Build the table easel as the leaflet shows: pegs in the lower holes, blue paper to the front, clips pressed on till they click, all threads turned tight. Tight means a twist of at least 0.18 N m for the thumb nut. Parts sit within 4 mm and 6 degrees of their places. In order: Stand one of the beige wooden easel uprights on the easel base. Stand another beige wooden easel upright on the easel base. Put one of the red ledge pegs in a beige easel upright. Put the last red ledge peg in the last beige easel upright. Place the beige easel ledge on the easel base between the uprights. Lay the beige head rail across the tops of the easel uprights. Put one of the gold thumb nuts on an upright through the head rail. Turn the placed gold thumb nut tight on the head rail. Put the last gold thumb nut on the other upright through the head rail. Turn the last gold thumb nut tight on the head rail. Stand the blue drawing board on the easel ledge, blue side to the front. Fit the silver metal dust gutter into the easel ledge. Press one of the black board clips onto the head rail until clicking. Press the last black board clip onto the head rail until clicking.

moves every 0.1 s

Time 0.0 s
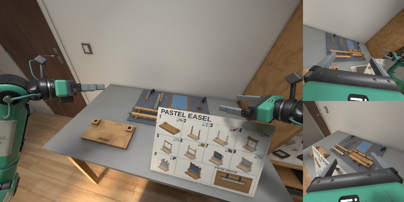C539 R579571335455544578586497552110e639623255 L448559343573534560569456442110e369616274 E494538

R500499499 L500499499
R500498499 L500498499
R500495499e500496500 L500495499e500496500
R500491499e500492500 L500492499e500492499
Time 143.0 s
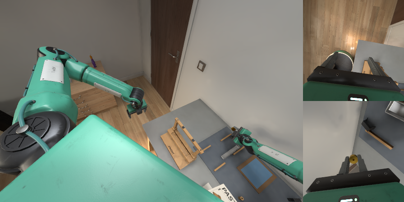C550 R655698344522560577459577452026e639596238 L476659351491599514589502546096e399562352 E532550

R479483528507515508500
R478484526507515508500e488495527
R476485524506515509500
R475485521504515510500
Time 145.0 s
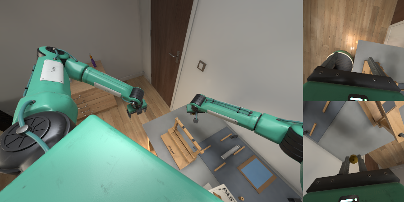C550 R573670360518595526402516508026e616582276 L476659351491599514589502546096e399561352 E532550

R450486480487500510500e484500512
R452487478487499510500e484502511
R459490480488498508500e485503509
R468495483490498506500e486505508
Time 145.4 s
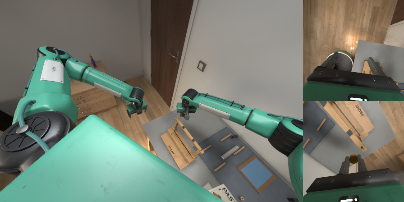C550 R553665351505600507400504505026e610582280 L476659351491599514589502546096e399561352 E532550

R480500488494499504500
R490502493497499502500
R497502497
hold
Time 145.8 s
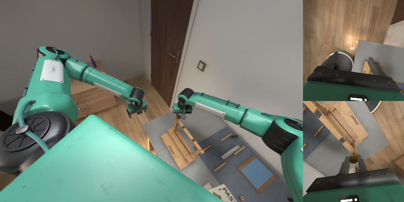C550 R547665348501600501400501503026e607583281 L476659351491599514589502546096e399561352 E532550

hold
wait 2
R501499498
R502499497
hold
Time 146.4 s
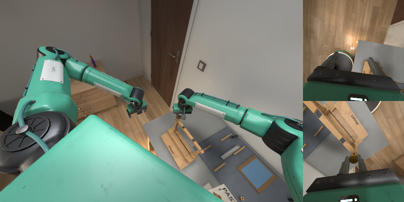C550 R547665348501600501400501504026e607583281 L476659351491599514589502546096e399561352 E532550

hold
hold
R499500499
R498502499500500501500
R497503498
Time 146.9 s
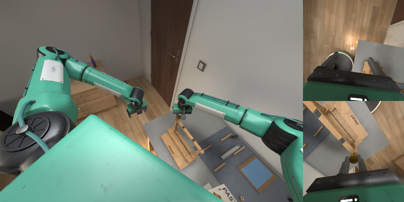C550 R547666348501600501400501504026e607584281 L476659351491599514589502546096e399561352 E532550

R497503498
R498504498
R500506499
R500507499
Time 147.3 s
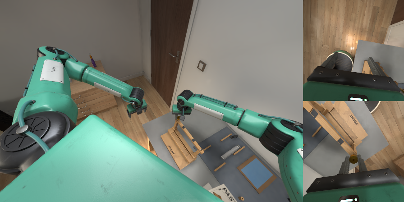C550 R546668348500600501400500504026e606585281 L476659351491599514589502546096e399561352 E532550

R500507498500503500500
R500504498500520500500
R500500498501538501500e498506499
R500499499501546501500
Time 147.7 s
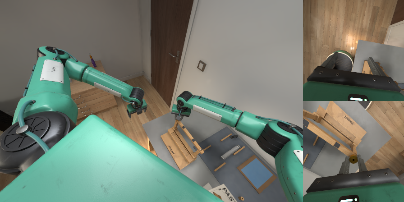C550 R546671348500600501405500532025e606588281 L476659351491599514589502546096e399561352 E532550

R500499499501547501500
R500499499501547500500e497508499
R500499499501547500500
R500499499501547501500
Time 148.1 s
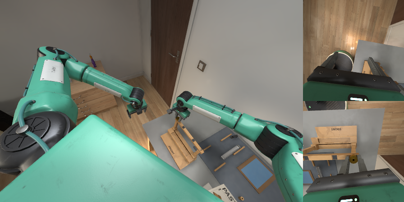C550 R546671349500600501449500586025e605591280 L476659351491599514589502546096e399561352 E532550

R500499498501547500500e497508498
R500499498501547500500
R500499499501547500500e497508498
R500499499501548500500
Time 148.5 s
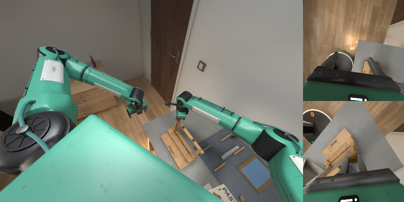C550 R546671349500600501517499599025e605595278 L476659351491599514589502546096e399561352 E532550

R500499499501544500500
R501499498501527500500
R501499498501510500500e498500501
hold
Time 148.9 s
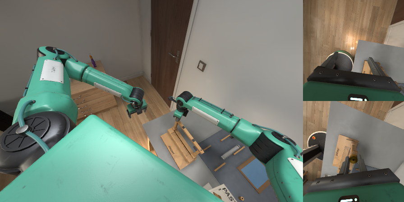C550 R546671349500600501556499583025e604598277 L476659351491599514589502546096e399561352 E532550

R500499499500500500500
hold
R500500499500500500531
hold
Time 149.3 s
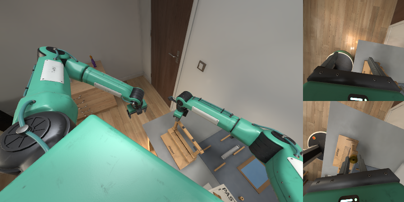C550 R546671349501600501556499583028e604598277 L476659351491599514589502546096e399561352 E532550

hold
hold
R501498498500496500500
R501498498500478500500
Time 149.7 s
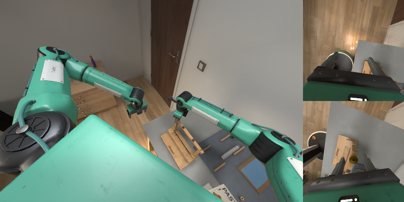C550 R546671349500600501554499584056e604598277 L476659351491599514589502546096e399561352 E532550

R501498498500459500500e501491505
R500498498500450500500
R500498499499448500500
R501498499499447499500e499489505
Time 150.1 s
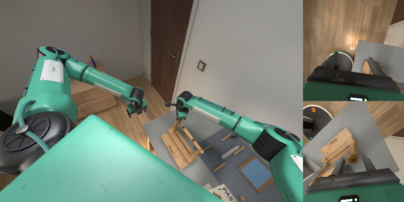C550 R546670349500600501489499599056e605594279 L476659351491599514589502546096e399561352 E532550

R501499498500448500500
R500498498500448500500e499490505
R501499498499448499500
R500499499499448500500
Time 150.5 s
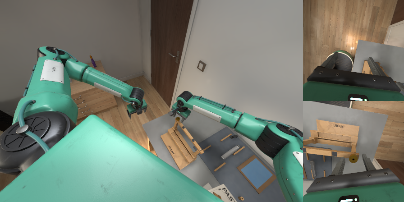C550 R546671349500600501422500562056e605590280 L476659351491599514589502546096e399561352 E532550

R500499499499448500500e498493504
R500498499500447500500
R500499499500447499500e497491505
R501499498499448499500
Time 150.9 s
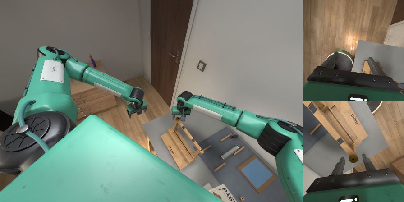C550 R546671349500600501401500489056e605586282 L476659351491599514589502546096e399561352 E532550

R501499498499448499500
R500499498499448500500e498494503
R500499499499447500500
R501499499500447500500
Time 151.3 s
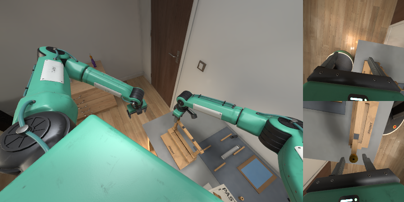C550 R546671349500600500438500422056e605583283 L476659351491599514589502546096e399561352 E532550

R501499498500448500500e498494503
R501499498500448499500
R501499499499448499500
R501499499499448499500e497496503
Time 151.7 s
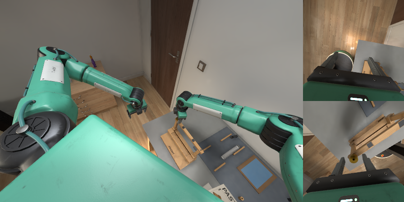C550 R546671349500600500511500401056e604581284 L476659351491599514589502546096e399562352 E532550

R501499499500447500500
R500499498500447500500
R500499498499448500500e497497502
R500500498499448499500
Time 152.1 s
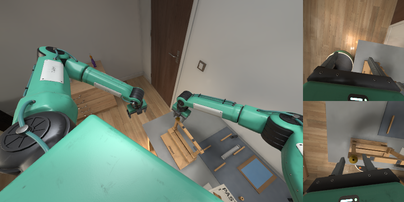C550 R546671349500600500578500438056e604579284 L476659351491599514589502546096e399561352 E532550

R500500499500448499500e497497502
R500500498500448500500
R501499499499451500500e498496502
R501499499500469500500
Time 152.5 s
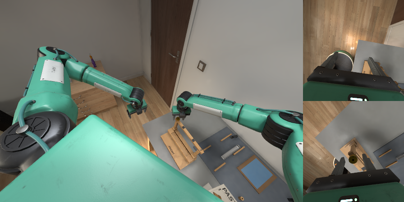C550 R547671349501600500600499509056e604577285 L476659351491599514589502546096e399561352 E532550

R500499499500489500500
hold
R500499498
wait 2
R501499498500500500466
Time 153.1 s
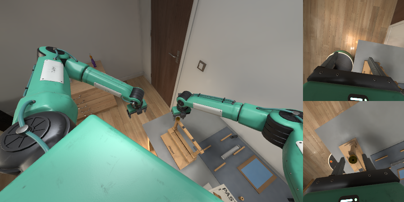C550 R546671349500600500598499519056e604577285 L476659351491599514589502546096e399561352 E532550

hold
hold
hold
hold
hold
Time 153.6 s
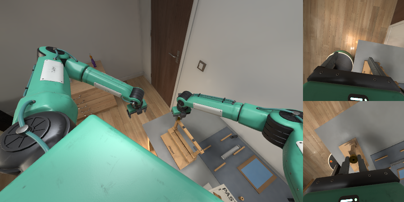C550 R547671349501600500598499519025e604577285 L476659351491599514589502546096e399561352 E532550

R500499499501512500500
R500499499501533500500
R500499498501547500500e498504500
R501499498501552500500
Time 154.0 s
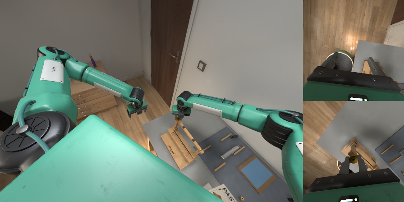C550 R546671349501600500597499478025e604578285 L476659351491599514589502546096e399561352 E532550

R500499499501552500500
R500499499501553500500e498505500
R500499498501553500500
R500499498501552500500
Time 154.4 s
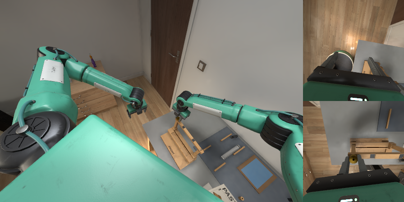C550 R546671349501600500553500415025e604580284 L476659351491599514589502546096e399561352 E532550

R501499498501553500500e499505499
R501499498501553500500
R500500498501553500500e499506498
R500500499501553500500
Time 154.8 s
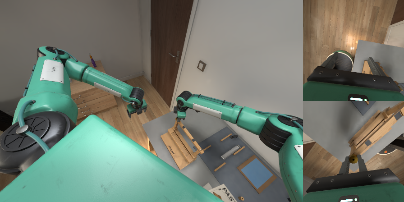C550 R546671349501600500477500403025e604582284 L476659351491599514589502546096e399561352 E532550

R500500499502552500500e499507498
R500500498502552500500
R501500498501553501500e500506498
R501500499501553501500
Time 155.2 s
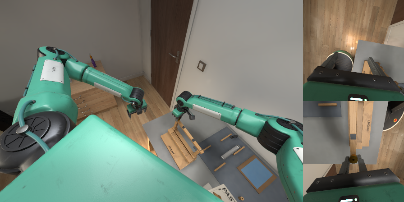C550 R546671349501600500421501439025e605585283 L476659351491599514589502546096e399561352 E532550

R500500499501553500500
R500500498501553500500e499507498
R501500498501552500500
R501500498501552500500
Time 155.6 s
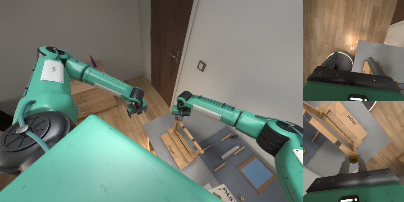C550 R547671349500600500403500523025e605588281 L476659351491599514589502546096e399561352 E532550

R500500499501553500500e498509498
R500500499501553500500
R500500498501553500500
R500500498501553500500e498509497
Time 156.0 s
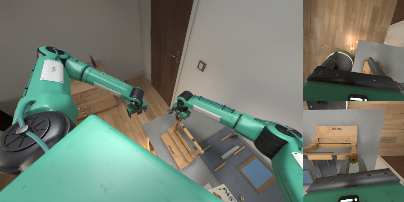C550 R547671349500600500448500586025e605592280 L476659351491599514589502546096e399561352 E532550

R500500498501553500500
R500500498501552500500
R500500498501552500500e497510497
R501500498501553500500
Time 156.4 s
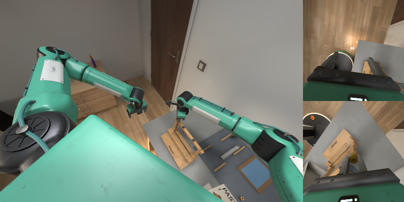C550 R546671349500600500524500597025e605596278 L476659351491599514589502546096e399561352 E532550

R501500499501541500500
R500500498501520499500
hold
hold
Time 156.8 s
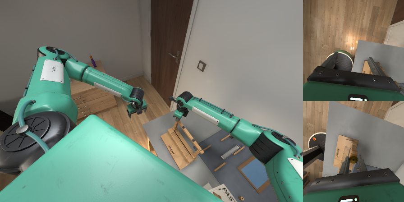C550 R546671349500600501558499581025e604598277 L476659351491599514589502546096e399561352 E532550

R501500499
R501500499500500500531
hold
hold
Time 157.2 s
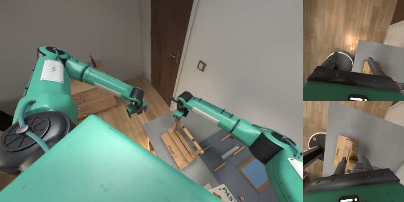C550 R547672349500600501558499581056e604598277 L476659351491599514589502546096e399561352 E532550

hold
R500499498500488500500e499495503
R500498498500467500500
R500498499499452500500
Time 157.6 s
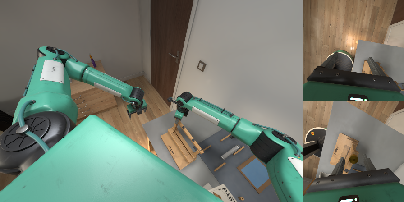C550 R546672349500600501547499588056e604597278 L476659351491599514589502546096e399561352 E532550

R501498499499448500500e499489506
R500498499499448500500
R501498499500448500500e500488506
R500499498500448500500
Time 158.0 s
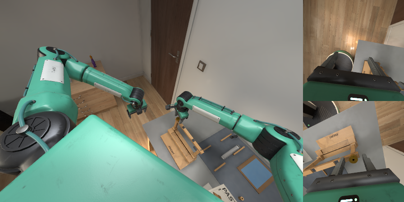C550 R546671349500600500462500593056e605592279 L476659351491599514589502546096e399561352 E532550

R501498498499448500500
R500499498499447500500e497492505
R500499498499447499500
R500498498499448499500
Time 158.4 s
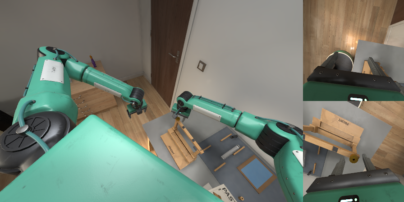C550 R546671349501600500408500539056e605588281 L476659351491599514589502546096e399561352 E532550

R500499498499448500500e498493504
R500499499499447500500
R500498499499447500500
R500499498499448500500e498494503
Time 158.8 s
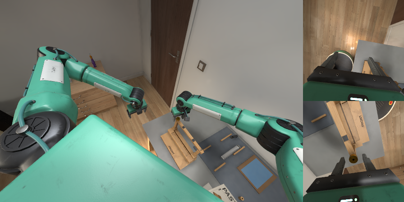C550 R546671349501600500408501462056e605585282 L476659351491599514589502546096e399561352 E532550

R501499498500448500500
R501499499500448500500
R501498499499448500500e497495503
R500499498499448499500
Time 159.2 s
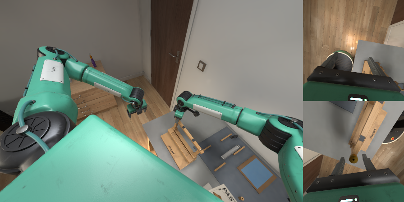C550 R546671349501600500461500408056e605583283 L476659351491599514589502546096e399561352 E532550

R500499498500447499500e497493504
R500499498499447500500
R501498499499447500500
R500499499499448500500e497497502
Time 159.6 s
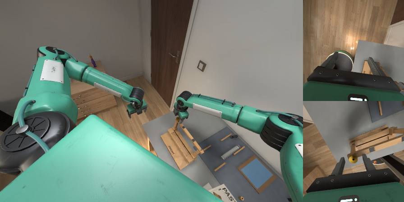C550 R546671348501600500538500407056e604580284 L476659351491599514589502546096e399561352 E532550

R500500498500448500500
R500500498500447500500e497496503
R500500498499448499500
R500499499499448499500
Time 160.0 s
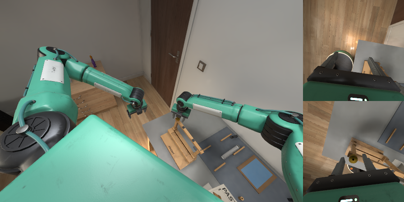C550 R546672348501600501592499461056e604578285 L476659351491599514589502546096e399562352 E532550

R500500499499448500500e498499501
R501500499500459500500
R501499499500480500500
hold
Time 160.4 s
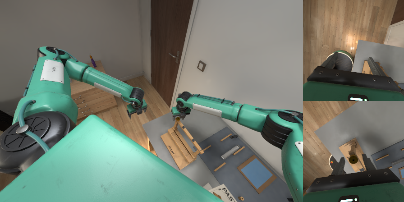C550 R546672349501600501599499517056e604578285 L476659351491599514589502546096e399561352 E532550

R500499498
hold
hold
R500499498500500500466
hold
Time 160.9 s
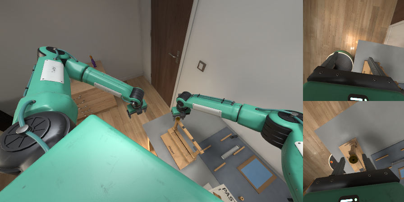C550 R546672348501600500599499517044e603578285 L476659351491599514589502546096e399562352 E532550

hold
hold
R500499499501503500500
R500499499501522500500e499500500
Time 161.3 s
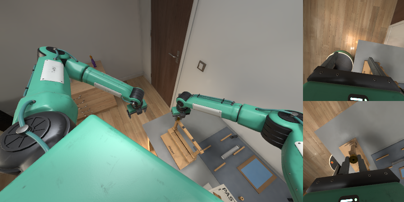C550 R546672348501600501599499511025e603578285 L476659351491599514589502546096e399561352 E532550

R501499498501542501500
R501499498501551501500
R500499498501552500500e499504499
R500499499501552500500
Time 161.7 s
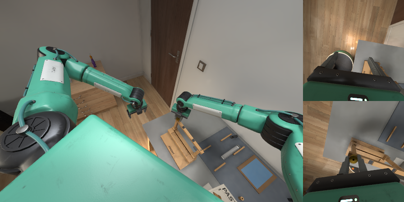C550 R546672348501600501580500440025e604579285 L476659351491599514589502546096e399561352 E532550

R500499499501552500500e498504500
R500499498502552500500
R500499498502553500500
R501499498501553501500e499505499
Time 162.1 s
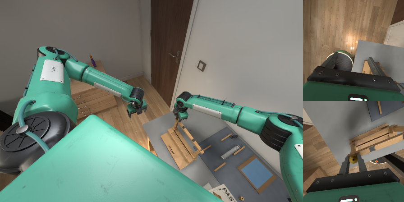C550 R546672348501600501515501401025e604581284 L476659351491599514589502546096e399561352 E532550

R501499499501553501500
R500499499501552500500
R500499498501552500500e498507499
R500499498502553500500
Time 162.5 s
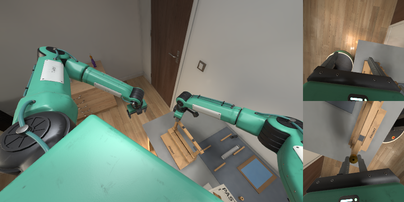C550 R546672348501600500441501419025e604583283 L476659351491599514589502546096e399562352 E532550

R501499498502553500500
R501499498501552500500e499508498
R500500499501552500500
R500500499501553500500e498506499
